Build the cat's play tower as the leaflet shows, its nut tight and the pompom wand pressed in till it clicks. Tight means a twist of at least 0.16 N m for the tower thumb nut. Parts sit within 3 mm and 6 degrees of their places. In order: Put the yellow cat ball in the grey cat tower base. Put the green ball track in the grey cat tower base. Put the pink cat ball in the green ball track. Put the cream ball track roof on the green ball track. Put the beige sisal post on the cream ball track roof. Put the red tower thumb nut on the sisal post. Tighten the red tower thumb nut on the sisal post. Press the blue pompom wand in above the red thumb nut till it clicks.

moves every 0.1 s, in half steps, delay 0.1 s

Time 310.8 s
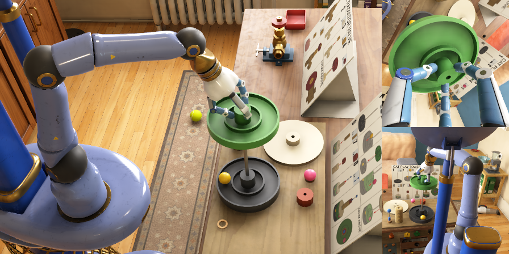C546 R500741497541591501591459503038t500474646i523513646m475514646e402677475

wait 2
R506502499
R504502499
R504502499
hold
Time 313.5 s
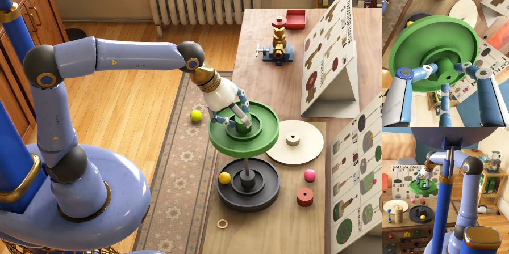C546 R500750498543590501590457503038t500474645i523514646m475514646e402677476

R506518501
R506538501
R506552501500500498500
R505558503
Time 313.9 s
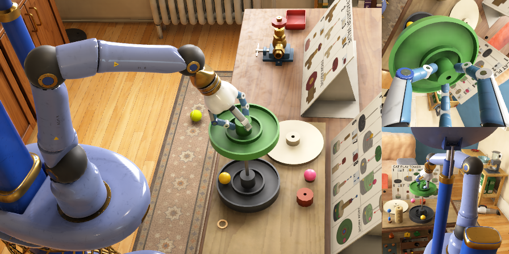C546 R500754498543590501590457503038t500474645i523514646m475514646e403677475

R505562503499500496500
R504568501501500496500
R504570501501500496500
R504572501499500496500
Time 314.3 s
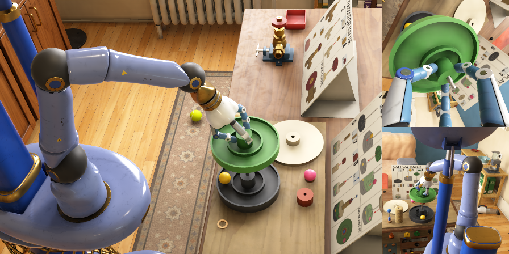C546 R500767498546589501589454503038t500474645i523514646m475514646e407679473

R502576502e501500506
R502578500
R502576500500500500500
R502572502
